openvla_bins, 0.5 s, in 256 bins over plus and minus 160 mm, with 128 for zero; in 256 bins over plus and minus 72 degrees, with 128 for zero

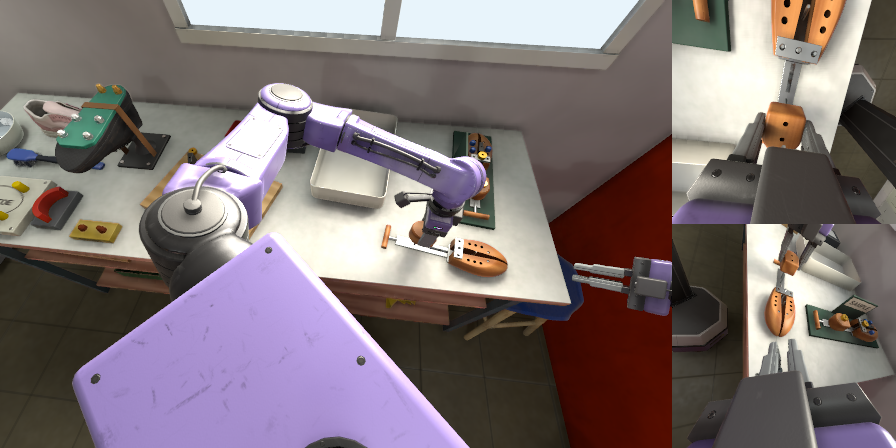R 515 103 590, -70 -11 70, 10 -99 -6, 14. L 224 20 694, 0 48 88, -28 84 -46, 52. Base. Head 48 61. Camera 701, 0 -48 -88

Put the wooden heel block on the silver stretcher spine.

128 128 128 128 128 128 38 128 129 130 128 128 128 114 128 128 128 128 128
